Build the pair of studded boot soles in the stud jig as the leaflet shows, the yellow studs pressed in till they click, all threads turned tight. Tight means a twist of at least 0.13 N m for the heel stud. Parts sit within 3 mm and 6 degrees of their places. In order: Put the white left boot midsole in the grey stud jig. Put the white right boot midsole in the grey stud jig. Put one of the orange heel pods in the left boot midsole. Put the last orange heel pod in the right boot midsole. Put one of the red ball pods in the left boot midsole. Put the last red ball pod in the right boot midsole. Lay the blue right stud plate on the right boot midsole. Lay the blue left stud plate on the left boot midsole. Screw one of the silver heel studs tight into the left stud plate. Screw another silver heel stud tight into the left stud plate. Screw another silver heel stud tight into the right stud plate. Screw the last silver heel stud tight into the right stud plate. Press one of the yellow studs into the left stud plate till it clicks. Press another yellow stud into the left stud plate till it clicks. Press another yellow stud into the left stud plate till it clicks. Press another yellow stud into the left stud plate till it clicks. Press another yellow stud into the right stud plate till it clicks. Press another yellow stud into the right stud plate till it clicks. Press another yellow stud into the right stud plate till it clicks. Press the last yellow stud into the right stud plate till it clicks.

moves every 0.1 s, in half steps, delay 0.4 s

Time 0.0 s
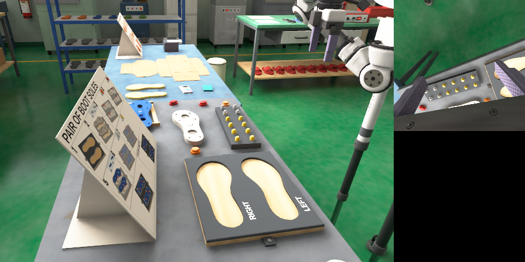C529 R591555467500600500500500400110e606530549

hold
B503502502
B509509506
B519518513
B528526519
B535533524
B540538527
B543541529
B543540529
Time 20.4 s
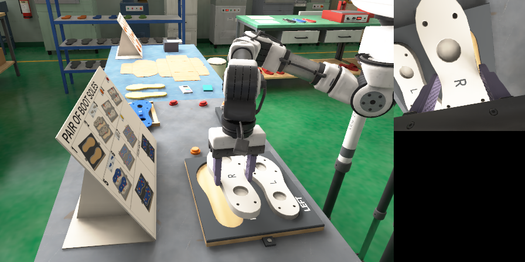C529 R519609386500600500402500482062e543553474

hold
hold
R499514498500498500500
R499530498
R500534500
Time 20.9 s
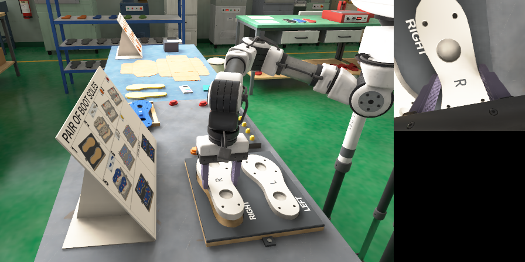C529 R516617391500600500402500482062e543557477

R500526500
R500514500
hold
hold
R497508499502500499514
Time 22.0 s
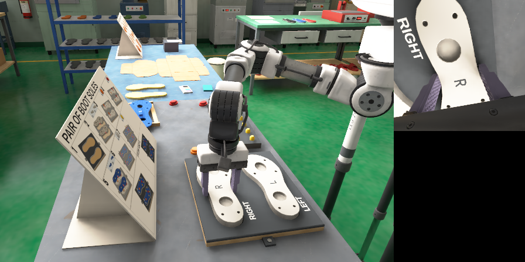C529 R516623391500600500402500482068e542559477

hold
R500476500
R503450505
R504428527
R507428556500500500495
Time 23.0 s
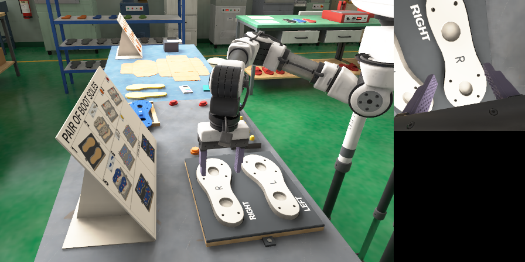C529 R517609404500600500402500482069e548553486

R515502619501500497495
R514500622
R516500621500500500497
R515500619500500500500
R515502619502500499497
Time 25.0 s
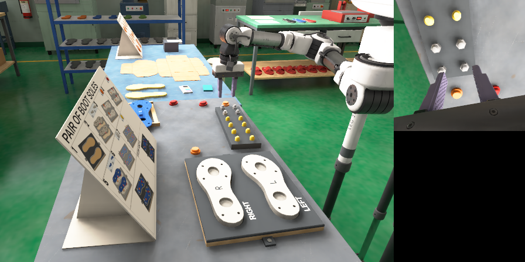C529 R531609523500600499402500481042e620562535

R502550528502500499497
R501534506502500499497
R500514500
R500502500
hold
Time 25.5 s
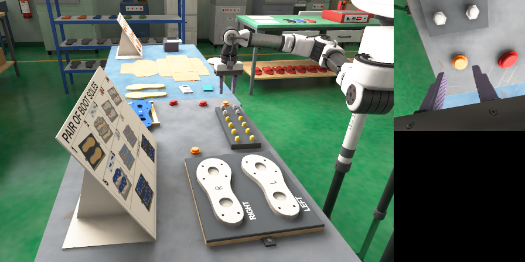C529 R534618543500600499402500481042e623567536

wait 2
R498514496
R497528493
R497534493
R498528496
R502516499
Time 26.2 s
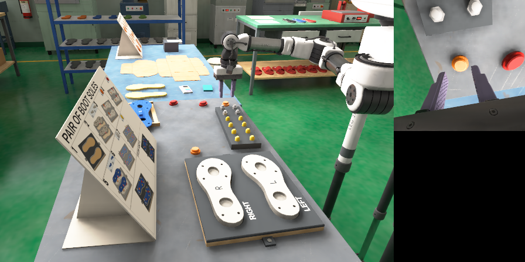C529 R534620543500600500402500481039e623568536

hold
R500500500
R500500500500500500461
hold
hold
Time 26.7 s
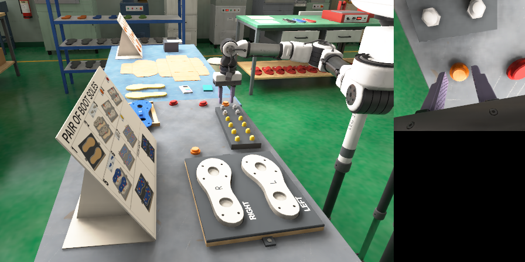C529 R533626542500600500402500481039e623571536

hold
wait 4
R498478501
R499450498
R500420491
R503408479
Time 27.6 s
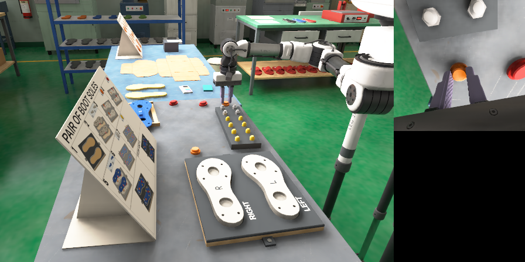C529 R533626542500600500402500481023e623571536

R507424446
R511454413
R512482392
R514494385
R513500383
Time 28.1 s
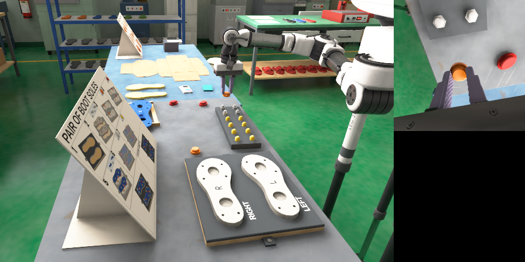C529 R533610539500600500402500481023e623562535

R514502382
R513502383
R512502381
R512502381
R514502382
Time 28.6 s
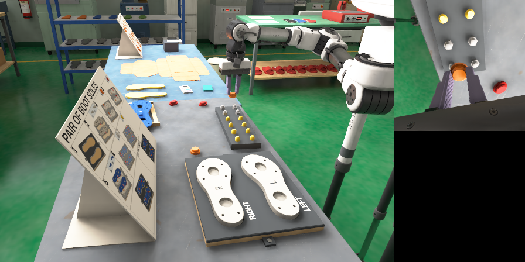C529 R537606512500600501402500481023e623558534

R514500382
R513500383
R513500383
R513500383
R514500382
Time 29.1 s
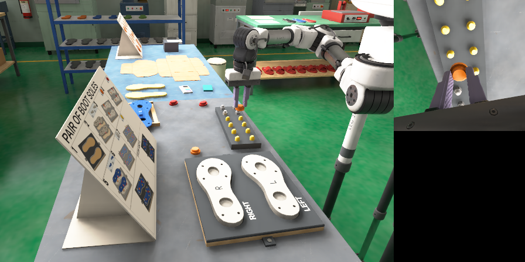C529 R541606479500600500402500481023e613554532

R514500382498500501500
R514500385e405488455
R513500383e395504448
R513500383e396498437
R513500383e396502426
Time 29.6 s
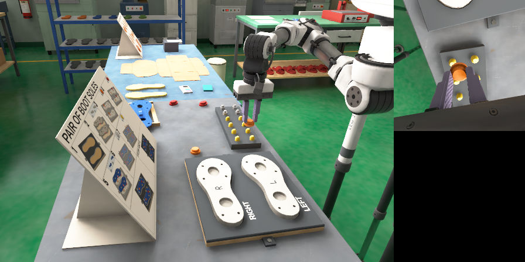C529 R545606452501600500402501481023e593547525

R514500385e396510417
R515500384e405502408
R515500384e417492400
R514502385e418512393
R512514390e425524394
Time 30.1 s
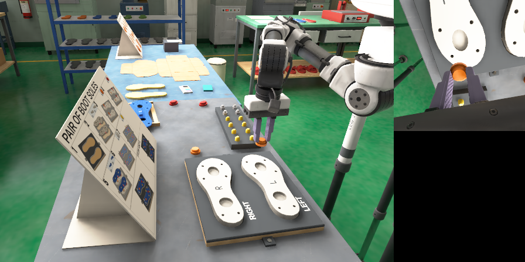C529 R548606422500600500402500481023e566547508

R511528402
R508540434
R504542467
R500530491
R499512498
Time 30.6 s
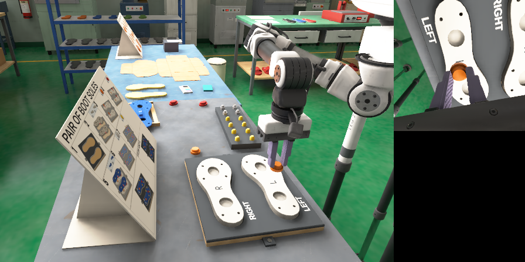C529 R552608394501600500402501481023e547549481

R500502500
hold
R500502500
R499514503
R499526503
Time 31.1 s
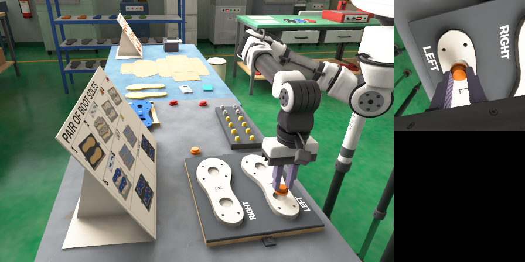C529 R553615387501600500402500481023e545551477

R499530503
R498524501
R500514500501500502500
hold
hold
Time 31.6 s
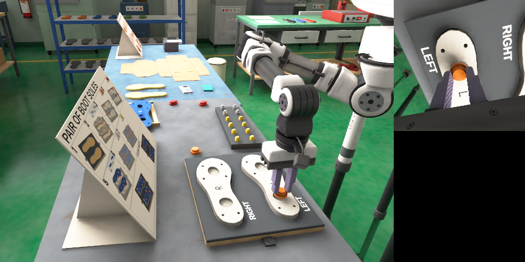C529 R553619387501600500402501481023e544553477

hold
R500504500500500500512
hold
hold
hold
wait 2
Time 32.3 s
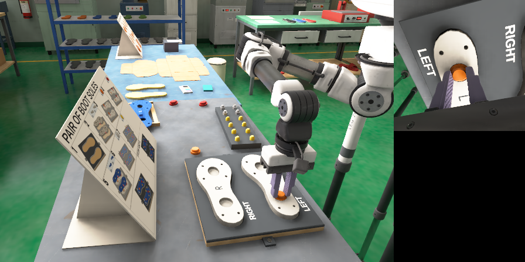C529 R553620387500600500402500481023e544553477

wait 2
R500476500
R495452504
R479438526
R459444549
R439464571
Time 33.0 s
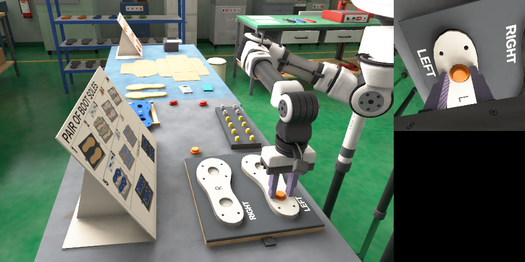C529 R553621387500600500402500481035e544553477

R429486583499500498503
R423500590
R423502590
R423500590
R423500590
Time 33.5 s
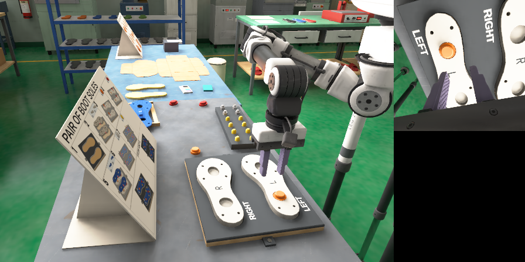C529 R541608400500600499402500481035e551551490

R422500591
R422500591
R423500590503500501503
R425504589
R431522582
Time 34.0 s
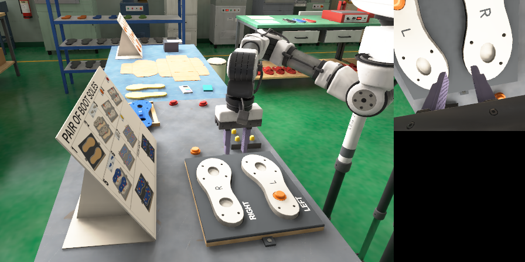C529 R523609421500600499402500481038e560556505

R439540571
R461552543
R483550519
R497534504
hold
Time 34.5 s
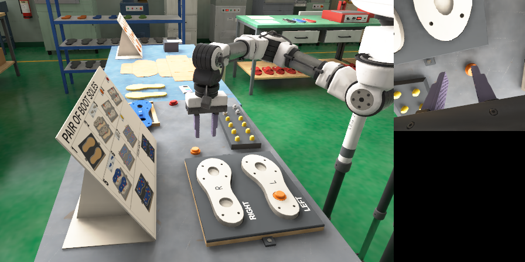C529 R504611443500600500402500481041e564560510

hold
hold
R499514498
R499526498
R499532498
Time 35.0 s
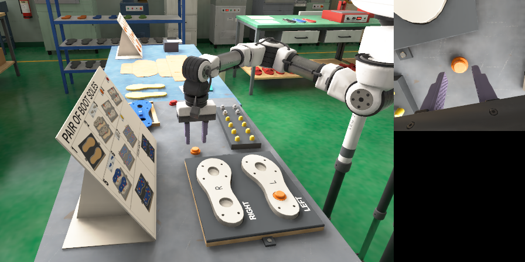C529 R501620447500600500402500481041e564564511

R499528498
hold
R500506500
hold
R500500500500500500460
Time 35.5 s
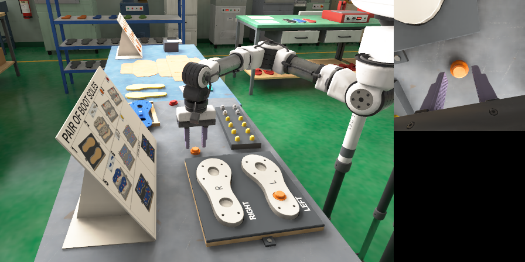C529 R501625447500600500402500481041e563567511

hold
hold
hold
hold
hold
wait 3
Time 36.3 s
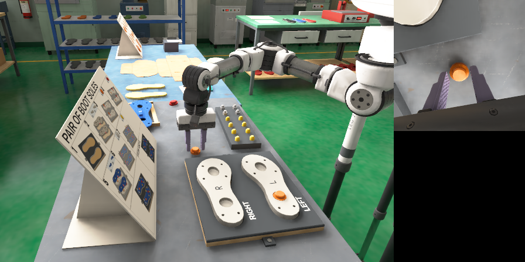C529 R501626446500600500402500481024e563567511

hold
R500478500
R500454500
R502424495
R506412484
R512424452
R522450421
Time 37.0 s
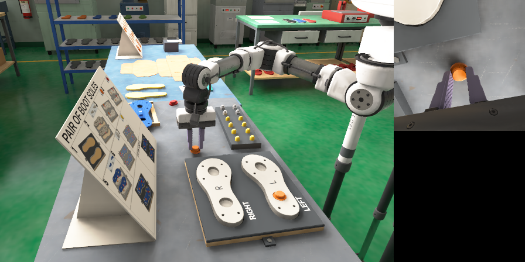C529 R501622447500600500402500481023e563565511

R527478398
R529492393
R530500392
R530500392e459498442
R530500390
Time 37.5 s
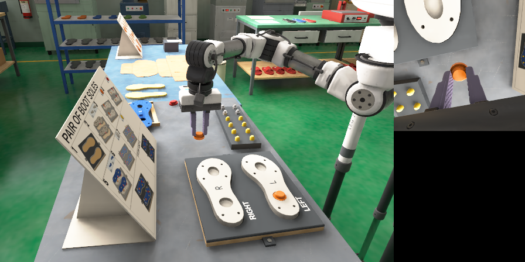C529 R504606433500600501402500481023e559556503

R530500390
R530500390498500501500
R529504393
R528516400
R525530413
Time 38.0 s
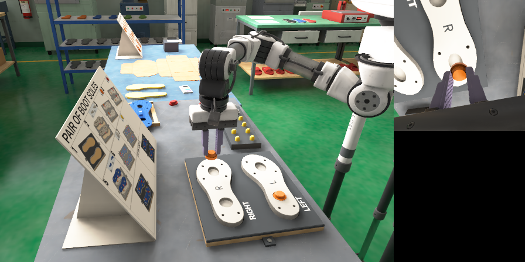C529 R513606402500600501402500481023e548554487

R516540441
R507542472
R501530493
hold
hold
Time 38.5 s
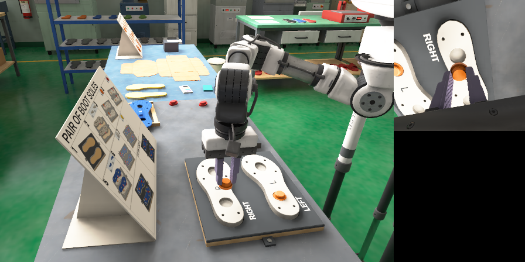C529 R519611382500600500402500481023e541555469

hold
hold
R500512500
R499526503
R501530502
R500524500
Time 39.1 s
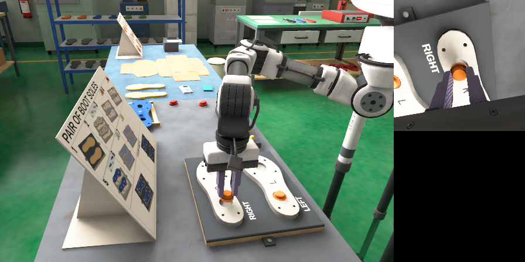C529 R519615381500600500402500481023e540557468

R500514500
hold
hold
R500502500500500500512
hold
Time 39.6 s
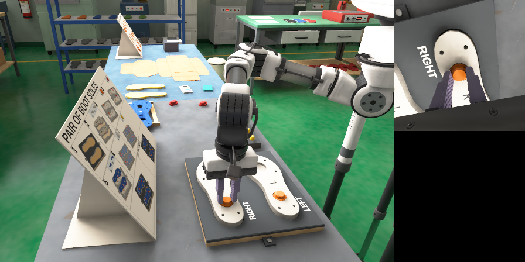C529 R519620381500600500402500481023e540559469

hold
hold
hold
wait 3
R500476500
R501452506
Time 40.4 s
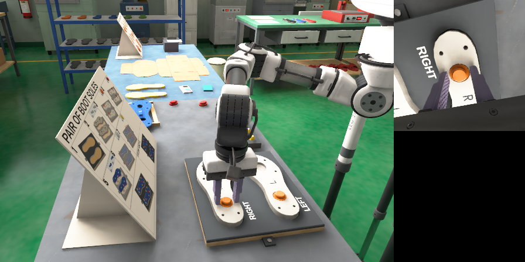C529 R519621381500600500402500481035e540560469

R498438532500506500500
R496444562500510500500
R493466592500514500500
R495486609500516500500
R493500619502518499500
R493500619502518499500
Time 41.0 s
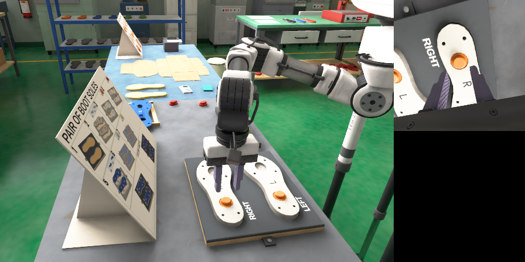C529 R519610387500600500401500485035e543554474

R494502616501518497500
R495500618499518498500
R495500618500518500500
R495500618500518500500
R494500616502516499500e564514565
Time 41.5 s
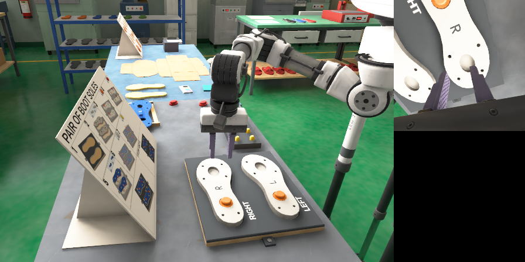C529 R517608416500600500400500500035e555554498

R492500617502518499500
R492500617502518499500
R495500618500518500503
R495500618500518500500
R494500616500518500500
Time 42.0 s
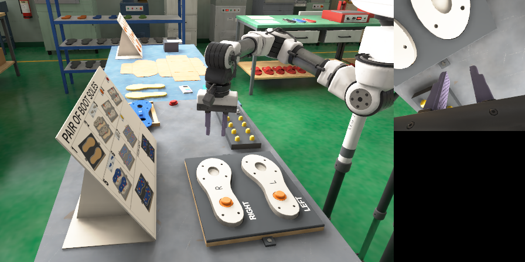C529 R515608446500600500401500515035e572556516

R492500617502518499500
R494502616502516499500
R495500618502516499500
R495500618500518500500
R494500616501518502500
